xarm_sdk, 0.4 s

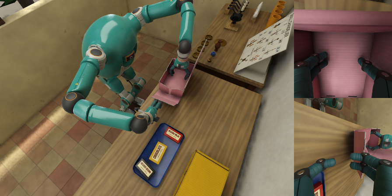R 531 -280 75, -5 72 -69, -5 69 72, 30, tips 0 -24 129, 12 23 130, -12 22 130. L 516 48 19, -1 0 -100, 100 4 -1, 75, tips 0 46 146, 12 -46 146, -12 -46 146. Base. Camera 715 -604 785, -32 43 -84, 85 52 -6
right.set_servo_cartesian([530.9, -280.0, 75.2, 133.8, 0.2, -175.9])
right.set_gripper_position(202)
right.move_thumb(0.0, -24.4, 129.1)
right.move_index(11.5, 23.0, 130.5)
right.move_middle(-11.5, 22.4, 130.5)
left.set_servo_cartesian([515.9, 47.6, 18.8, -179.6, 0.0, 92.6])
left.set_gripper_position(505)
left.move_thumb(0.0, 46.3, 145.8)
left.move_index(11.5, -45.7, 146.4)
left.move_middle(-11.5, -45.8, 146.5)
base.move(0.0, 0.0, 0.0)

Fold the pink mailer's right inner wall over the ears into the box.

right.set_servo_cartesian([527.6, -218.4, 58.3, 131.2, 0.5, -175.8])
right.set_gripper_position(204)
right.move_thumb(0.0, -24.3, 129.1)
right.move_index(11.5, 22.6, 130.2)
right.move_middle(-11.5, 22.7, 130.3)
left.set_servo_cartesian([515.7, 47.8, 8.9, -179.8, -0.2, 92.7])
left.set_gripper_position(498)
left.move_thumb(0.0, 47.4, 145.6)
left.move_index(11.5, -42.7, 147.3)
left.move_middle(-11.5, -44.7, 147.4)
base.move(-0.1, -0.1, 0.0)
